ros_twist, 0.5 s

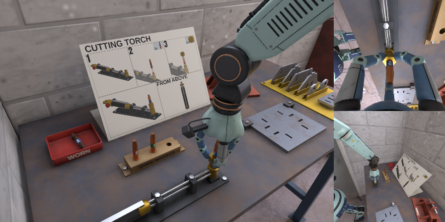R 317 173 83, 0 0 -100, 92 -39 0, 22, tips 0 -19 146, 17 9 146, -17 9 146. Base. Camera -10 422 497, 77 -28 -58, -32 -95 2

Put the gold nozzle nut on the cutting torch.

twist: {linear: {x: 0.000, y: 0.000, z: -0.001}, angular: {x: 0.00, y: 0.01, z: -2.01}}
gripper: {position: 0.007}
thumb: {thumb_x: 0.000, thumb_y: 0.000, thumb_z: 0.000}
index: {index_x: 0.000, index_y: 0.000, index_z: 0.000}
middle: {middle_x: 0.000, middle_y: 0.000, middle_z: 0.000}
cmd_vel: {linear: {x: 0.000, y: 0.000}, angular: {z: 0.000}}
